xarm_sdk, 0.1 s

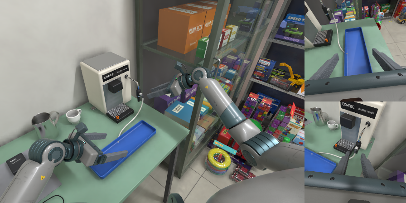R 766 126 141, 34 75 -57, 91 -42 0, 39. L 515 292 73, 56 -56 -61, -70 -71 1, 117. Camera 62 185 648, 78 -7 -62, -6 -100 3
right.set_servo_cartesian([765.8, 125.8, 141.4, -179.9, -55.2, 65.2])
right.set_gripper_position(259)
left.set_servo_cartesian([514.8, 291.8, 73.3, 179.5, -52.4, -44.3])
left.set_gripper_position(777)

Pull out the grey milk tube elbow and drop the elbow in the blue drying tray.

right.set_servo_cartesian([771.1, 137.1, 127.1, -180.1, -54.9, 65.0])
left.set_servo_cartesian([517.4, 288.0, 57.2, 179.5, -52.3, -44.3])
